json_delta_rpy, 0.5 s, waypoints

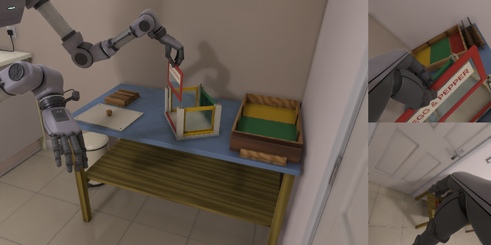R 420 -296 225, -2 -20 -98, 80 -59 11, 96, tips 15 -12 123, 26 105 124, 5 106 125, -16 106 122, -40 102 103. L 601 348 315, 5 5 -100, -98 -18 -5, 0, tips 16 -41 123, 21 -56 124, 5 -52 125, -11 -49 121, -29 -52 109. Base. Camera 787 -886 673, -10 88 -46, 99 13 4

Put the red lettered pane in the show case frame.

{"right": {"position": {"x": 0.1, "y": 0.0, "z": 0.1}, "thumb": {"thumb_x": 0.0, "thumb_y": 0.1, "thumb_z": 0.0}}, "left": {"position": {"x": -2.7, "y": 3.7, "z": -118.2}, "rotation": {"roll": -2.8, "pitch": -2.3, "yaw": -1.3}, "thumb": {"thumb_x": 3.8, "thumb_y": -30.7, "thumb_z": -16.6}, "index": {"index_x": -2.0, "index_y": 20.0, "index_z": -11.0}, "middle": {"middle_x": 0.0, "middle_y": 12.5, "middle_z": -6.9}, "ring": {"ring_x": 0.0, "ring_y": 3.1, "ring_z": -1.0}, "little": {"little_x": -0.2, "little_y": 0.1, "little_z": 0.0}}}
